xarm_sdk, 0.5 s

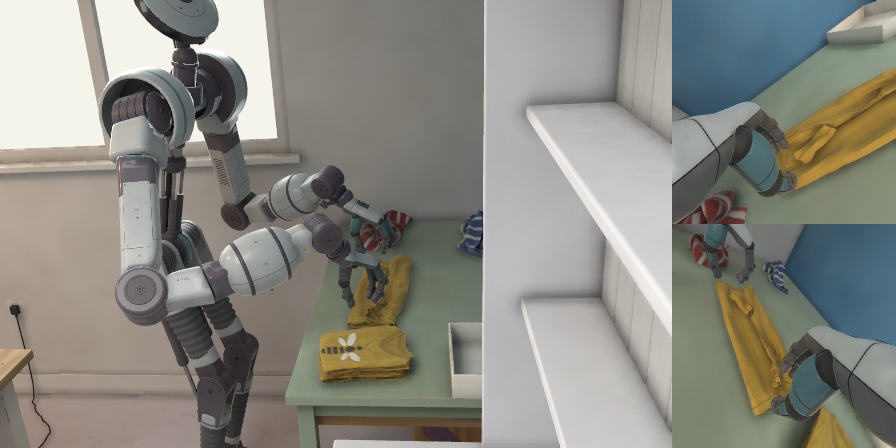R 557 -167 858, 0 0 -100, 68 73 0, 43, tips 21 26 153, 30 90 155, 6 90 155. L 515 175 854, 8 0 -100, -99 -7 -8, 43, tips 22 -26 153, 30 -90 155, 6 -90 154. Base. Camera 970 -1756 1685, -27 90 -35, 96 26 -7
right.set_servo_cartesian([557.3, -167.2, 858.2, 179.9, -0.2, 136.8])
right.set_gripper_position(309)
right.move_thumb(21.4, 26.1, 153.3)
right.move_index(30.0, 89.6, 154.8)
right.move_middle(5.8, 89.8, 154.6)
left.set_servo_cartesian([515.5, 174.7, 854.0, -175.3, -0.2, -85.7])
left.set_gripper_position(311)
left.move_thumb(21.6, -26.1, 153.5)
left.move_index(29.6, -89.8, 154.6)
left.move_middle(6.1, -90.1, 154.3)
base.move(0.0, 0.0, 0.0)

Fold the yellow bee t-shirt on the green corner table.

right.set_servo_cartesian([541.4, -166.7, 852.1, 180.0, 0.0, 116.3])
right.set_gripper_position(307)
right.move_thumb(21.5, 26.5, 153.3)
right.move_index(30.0, 89.7, 154.8)
right.move_middle(5.8, 89.9, 154.5)
left.set_servo_cartesian([503.6, 194.6, 848.0, -178.1, 0.3, -86.0])
left.move_thumb(21.8, -26.0, 153.5)
left.move_index(29.5, -90.3, 154.4)
left.move_middle(6.2, -90.4, 154.1)
